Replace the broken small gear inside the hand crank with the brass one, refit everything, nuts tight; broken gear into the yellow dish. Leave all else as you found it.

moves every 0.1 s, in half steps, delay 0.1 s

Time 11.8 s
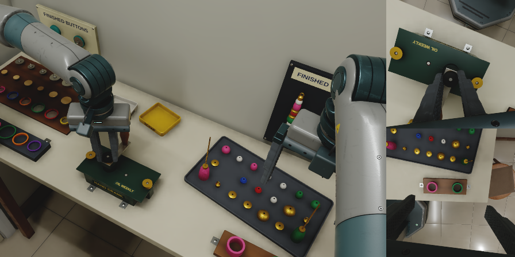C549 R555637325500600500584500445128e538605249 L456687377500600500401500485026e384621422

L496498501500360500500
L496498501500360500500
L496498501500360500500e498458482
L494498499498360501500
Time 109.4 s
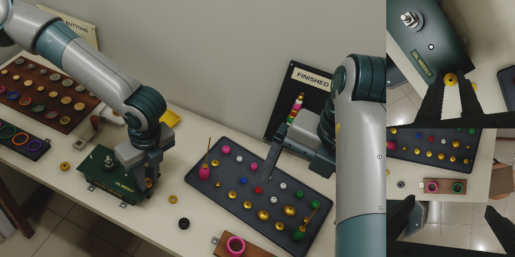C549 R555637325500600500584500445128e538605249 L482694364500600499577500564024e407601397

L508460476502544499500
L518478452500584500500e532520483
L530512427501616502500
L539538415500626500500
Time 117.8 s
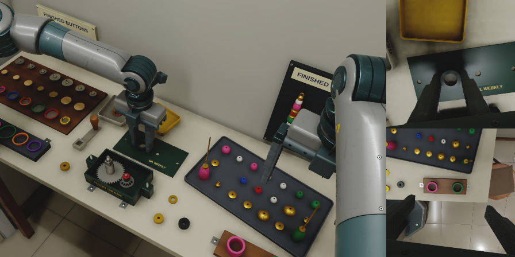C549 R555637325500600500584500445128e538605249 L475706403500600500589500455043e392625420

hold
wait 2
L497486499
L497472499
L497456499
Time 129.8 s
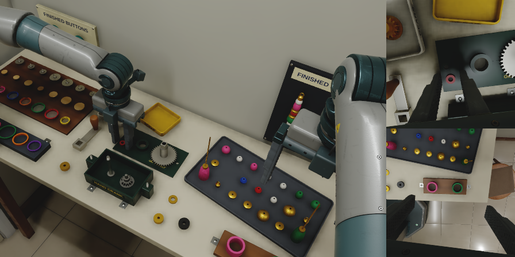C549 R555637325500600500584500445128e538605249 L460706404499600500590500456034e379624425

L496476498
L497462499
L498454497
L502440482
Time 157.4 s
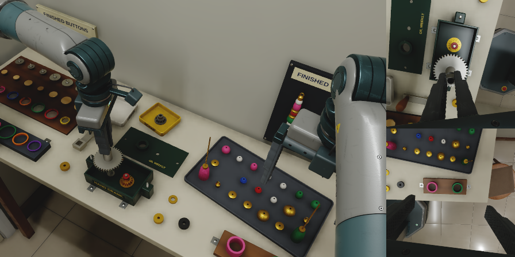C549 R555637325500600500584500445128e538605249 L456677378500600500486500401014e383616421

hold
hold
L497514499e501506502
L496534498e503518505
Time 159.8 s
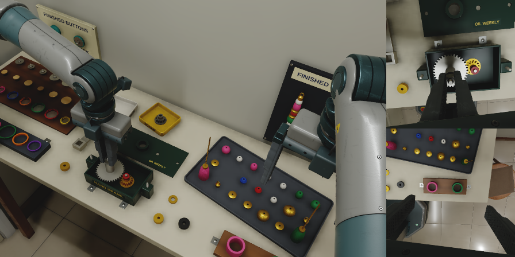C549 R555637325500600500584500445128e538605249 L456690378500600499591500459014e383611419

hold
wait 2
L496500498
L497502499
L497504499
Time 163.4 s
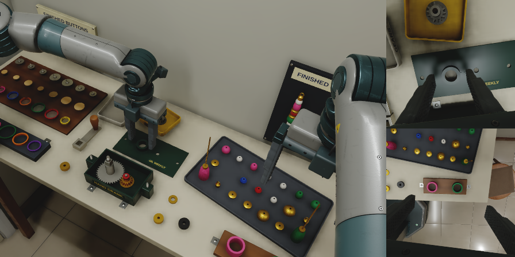C549 R555637325500600500584500445128e538605249 L475702403499600500589500454056e392625420

L499518498501500497500
hold
hold
hold
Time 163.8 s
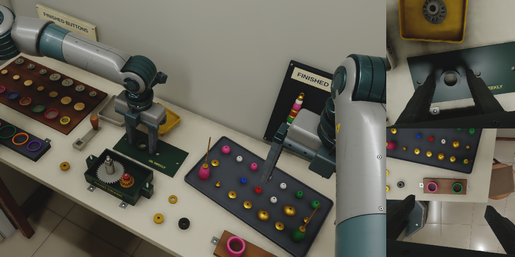C549 R555637325500600500584500445128e538605249 L475706403500600500589500454056e392628420

L497498499500500500460
L497498499500500500460
L497498499500500500460
L497498499500500500490
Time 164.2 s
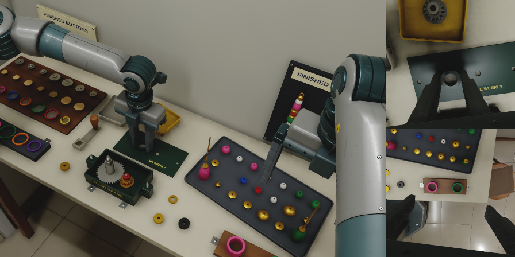C549 R555637325500600500584500445128e538605249 L475706403500600500589500454035e392628420

L497498499500500500490
L497498499500500500490
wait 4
L497480499
L497460499e500476493
L497426499
L497402499
L497386499
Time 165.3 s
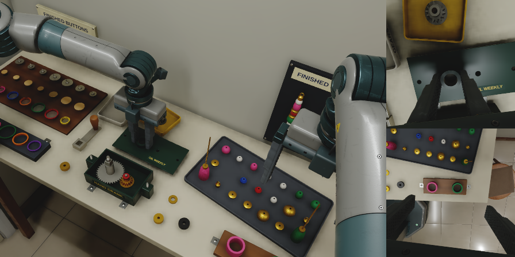C549 R555637325500600500584500445128e538605249 L475701403500600500589500454035e391624420

L497384499
L497396499e501452480
L494412494e501456480
L483434478e491462487
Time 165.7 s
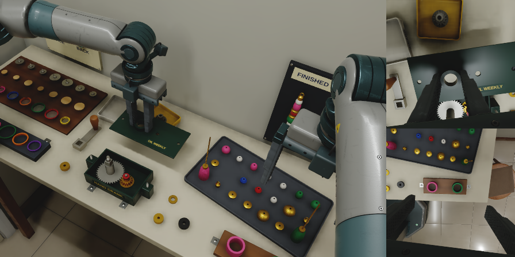C549 R555637325500600500584500445128e538605249 L475684403500600500589500454035e390615417

L466456458e482470495
L448478431e471476503
L434494414e466480506
L428508404e466482506
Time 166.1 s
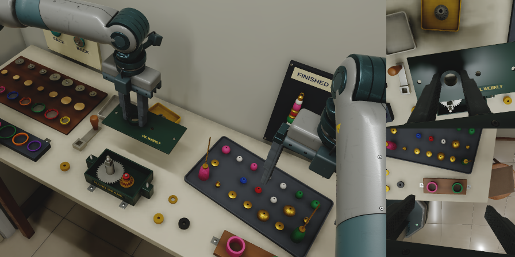C549 R555637325500600500584500445128e538605249 L472673399500600500589500454035e387609415

L429518406e472486505
L440526422e482494505
L456532443
L473534467
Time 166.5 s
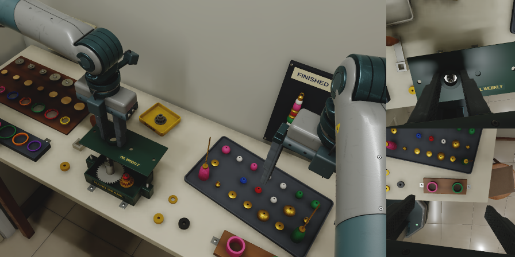C549 R554637325500600500584500445128e538605249 L459676382501600501589500454035e381605416

L487532485
L495520496
L497508499
hold
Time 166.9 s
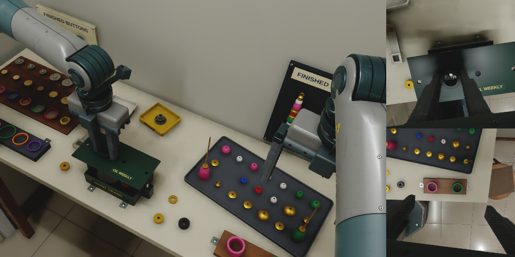C549 R555637325500600500584500445128e538605249 L456682378500600500589500454035e381607417

hold
L497514499
L499532498
L499548498
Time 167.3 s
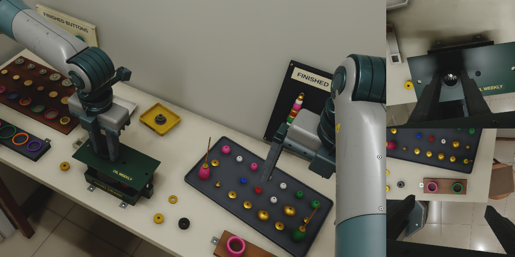C549 R555637325500600500584500445128e538605249 L456683378500600500589500454035e381608417

L499550498
L497538499499500498500
L496524498
L497510499
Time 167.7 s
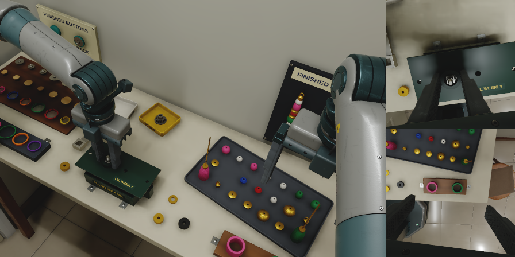C549 R555637325500600500584500445128e538605249 L456691377500600500589500454035e383612419

hold
hold
hold
L497508499
L497518499
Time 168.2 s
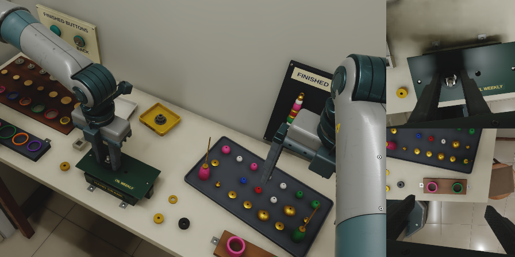C549 R555637325500600500584500445128e538605249 L456693377500600500589499454035e383613420

L496520498
L497512499
L497504499
L497502499500500500521
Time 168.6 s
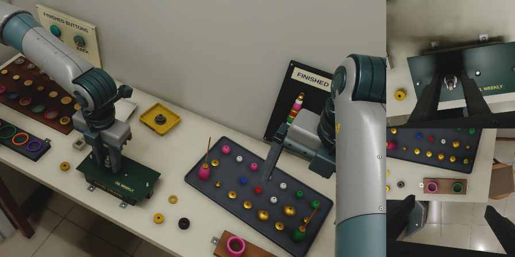C549 R555637325500600500584500445128e538605249 L456696377500600500589499455035e383615420

hold
hold
hold
hold
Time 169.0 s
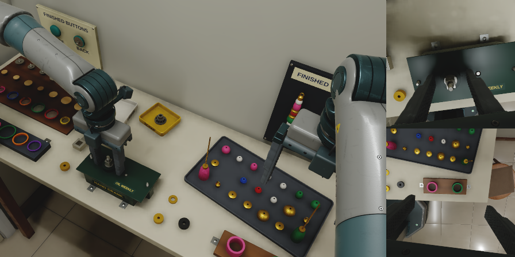C549 R555637325500600500584500445128e538605249 L456696378500600500589500455056e384615420

hold
L497484499e501488494
L497468499
L497442499
L497426499
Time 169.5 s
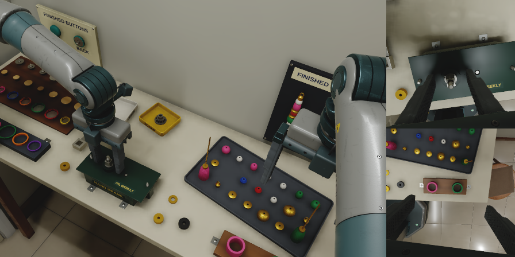C549 R555637325500600500584500445128e538605249 L456693378500600500589500454056e383614420

L497422499
L501432494
L520452479
L542474459500500500486
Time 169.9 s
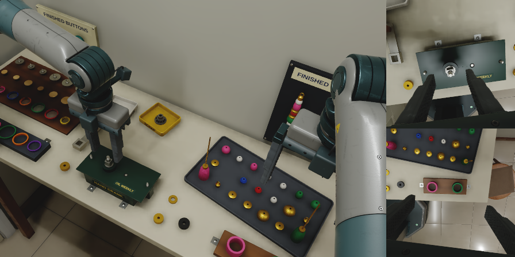C549 R554637325500600500584500445128e538605249 L457681377501600499589499455056e381608418

L567498435e584494453
L583514420e602502443
L591526414e610510435
L593532413e609520433
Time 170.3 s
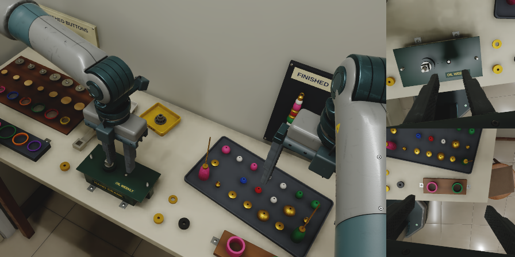C549 R555637325500600500584500445128e538605249 L469680366500600500589500454042e393606411

L591540414e607526430
L586542417
L572544432
L553542450
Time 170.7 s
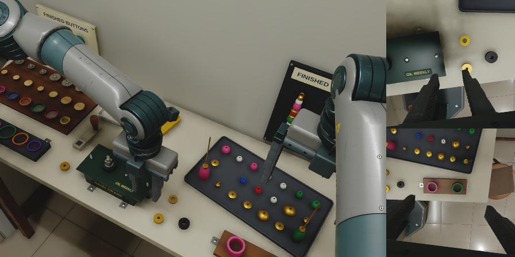C549 R555637325500600500584500445128e538605249 L485687352499600500589500455042e411609398

L529540471
L511538488
L501532497
L497526499
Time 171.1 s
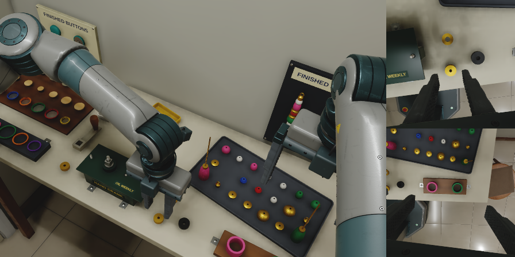C549 R555637325500600500584500445128e538605249 L490695347500600500589500455042e419614393

hold
L496506498
hold
hold
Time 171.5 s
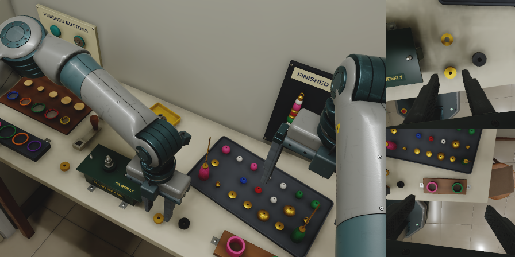C549 R555637325500600500584500445128e538605249 L490698347500600500589500455042e420616394

hold
L497514499
L497530499
L497546499e512524499
L497546499
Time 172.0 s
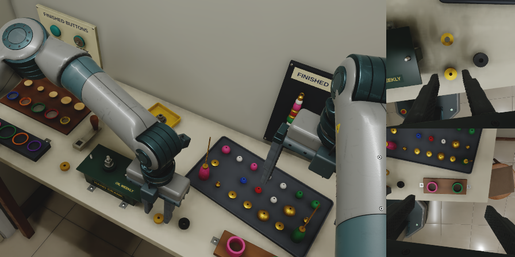C549 R555637325500600500584500445128e538605249 L490700347500600499589500455042e420618394

L497534499
L497518499
hold
hold
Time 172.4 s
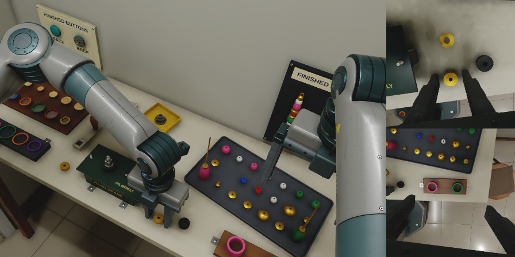C549 R555637325500600500584500445128e538605249 L490707347500600500589500455042e421620394

hold
L497498499500500500460
L497498499500500500460
L497498499500500500462
hold
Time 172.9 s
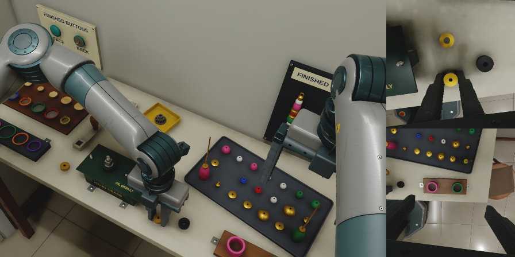C549 R555637325500600500584500445128e538605249 L490707347500600500589500455024e421621394

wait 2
L497486499
L497474499
L497462499
L497454502500494500500
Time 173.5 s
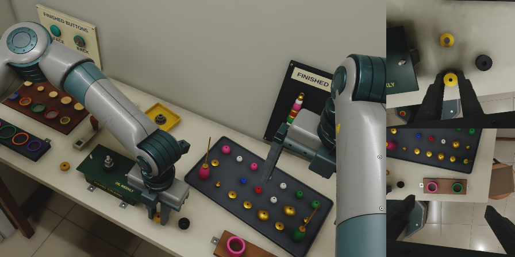C549 R555637325500600500584500445128e538605249 L490704347500600500589500455024e421620394

L491442516500458500500
L482432534500420500500e468442502
L469428562500390500500e447430514
L458432581500380500500e435430522
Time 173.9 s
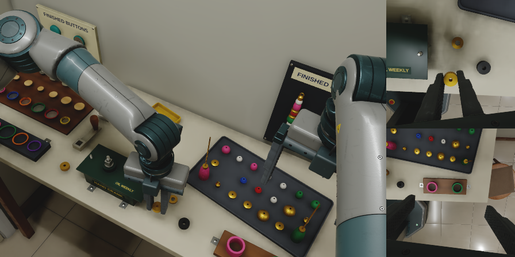C549 R555637325500600500584500445128e538605249 L489696349500600500596500473024e418614394

L458452581500378500500e438444523
L464480568498384501500e454460514
L478510539501418502500e480484506
L490526517e498504504
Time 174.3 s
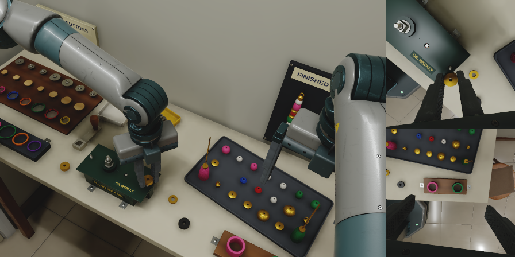C549 R554637325500600500584500445128e538605249 L482688363500600499586500550023e407602398

L497524502e507512503
Le506508501
hold
hold
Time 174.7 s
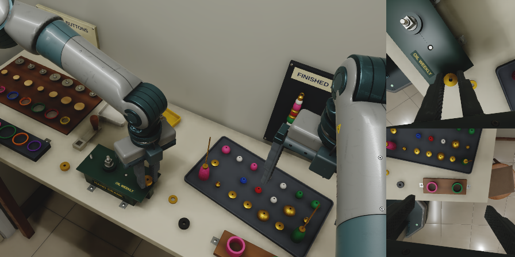C549 R555637325500600500584500445128e538605249 L482692364500600500581500559023e407603398

hold
L497502499499488498500
L497506499499480498500
L497510499499480498500
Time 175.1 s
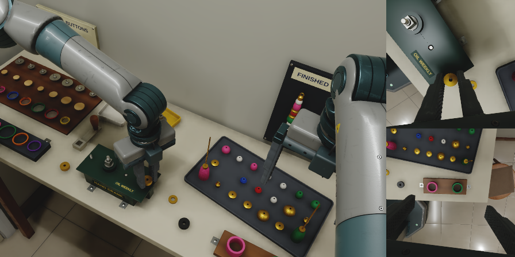C549 R555637325500600500584500445128e538605249 L482692365500600500579500562023e407602398

L496510498500490500500
L496508498
hold
hold
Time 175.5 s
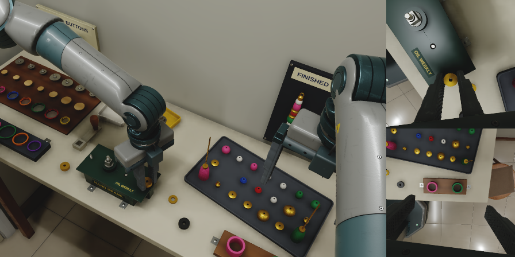C549 R555637325500600500584500445128e538605249 L482694364500600500574500567023e407603398

hold
L497502499
L497506499500508500500
L497506499500548500500
L497502499500596500500e505538521
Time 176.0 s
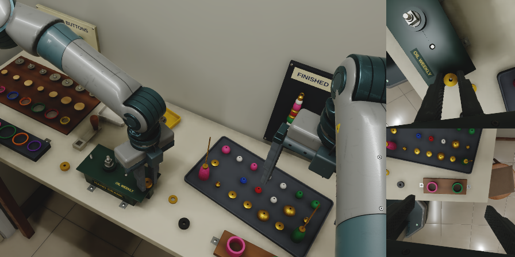C549 R555637325500600500584500445128e538605249 L482695364500600500576500565023e407603398

L497502499500632500500
L497500499500646500500e505552525
L497500499500650500500
L497500499500650500500e506550523
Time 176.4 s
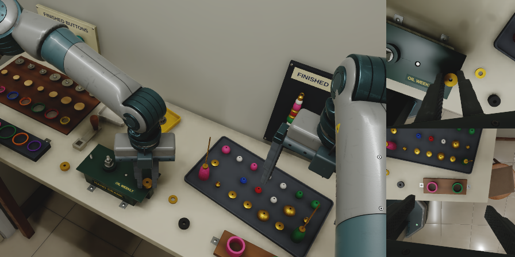C549 R555637325500600500584500445128e538605249 L482695364500600500600500496023e407610402

L497500499500650500500
L497500499500650500500e507546517
L497500499500648500500
L497500499500648500500e506544513
